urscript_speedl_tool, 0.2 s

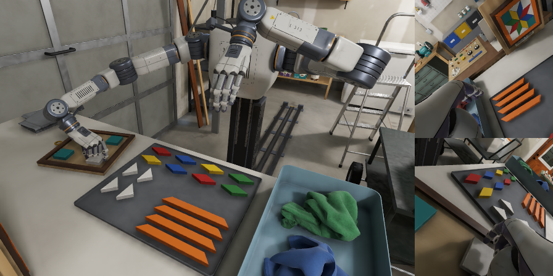R -421 579 792, 0 100 0, 98 0 -19, 41, tips 15 8 125, 15 83 125, 6 45 63, -10 42 57, -22 41 51. L 51 249 620, 0 100 0, 45 0 89, 96, tips 15 12 123, 21 -106 124, 4 -106 125, -13 -107 122, -28 -104 102. Base. Camera 608, 1 52 86, 100 -3 0

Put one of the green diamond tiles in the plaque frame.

speedl(in_tool([0.000, 0.000, 0.000, 0.00, 0.00, 0.00]), a=5) # right
rq_move(145) # right
set_thumb([0.000, 0.009, 0.000]) # right
set_index([0.000, 0.000, 0.000]) # right
set_middle([0.000, -0.002, 0.020]) # right
set_ring([0.000, -0.005, 0.028]) # right
set_little([0.005, -0.003, 0.013]) # right
speedl(in_tool([0.000, 0.000, 0.000, 0.00, 0.00, 0.00]), a=5) # left
rq_move(0) # left
set_thumb([0.000, 0.000, 0.000]) # left
set_index([0.000, 0.000, 0.000]) # left
set_middle([0.000, 0.000, 0.000]) # left
set_ring([0.000, 0.000, 0.000]) # left
set_little([0.000, 0.000, 0.000]) # left
set_base([0.000, 0.000, 0.00])
